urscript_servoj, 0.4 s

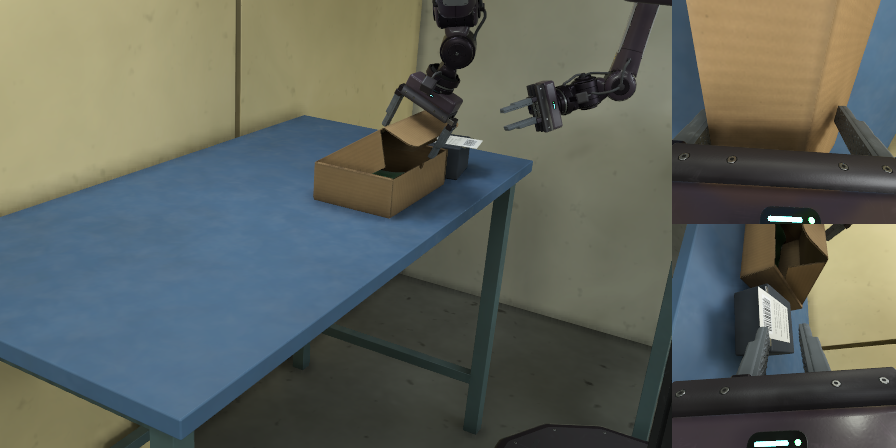R joints 39 62 -124 72 61 31 -1, 404 -302 131, 63 73 -27, 34 5 94, 30. L joints 76 6 -117 78 -51 -30 70, 515 -9 131, 40 0 -92, 92 0 40, 110. Torso joints 925. Base. Camera -131 1462 560, 45 -81 -37, -86 -50 5
servoj([0.6882, 1.0776, -2.1619, 1.2526, 1.0679, 0.5379, -0.0197]) # right
rq_move(185) # right
servoj([1.3300, 0.1110, -2.0491, 1.3567, -0.8832, -0.5269, 1.2153]) # left
rq_move(1) # left
set_torso([0.925])
set_base([0.000, 0.000, 0.0000])

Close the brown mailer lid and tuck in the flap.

servoj([0.6946, 1.0835, -2.1677, 1.2616, 1.0601, 0.5351, -0.0292]) # right
servoj([1.3720, 0.1427, -2.0432, 1.4824, -0.9060, -0.6686, 1.2814]) # left
set_base([0.000, 0.000, 0.0001])
